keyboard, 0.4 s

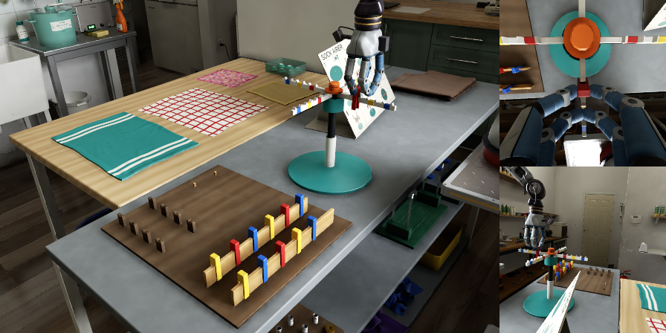R 265 370 1023, 3 100 2, 68 -3 73, 11, tips 19 -12 146, 18 15 146, -18 5 143, -18 -4 143. Base. Camera 1499, -2 49 87, 100 4 0

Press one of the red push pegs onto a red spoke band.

> f9 x11 thumb 0 0 1 index 1 0 0 middle 0 -1 -1 ring 0 1 -1
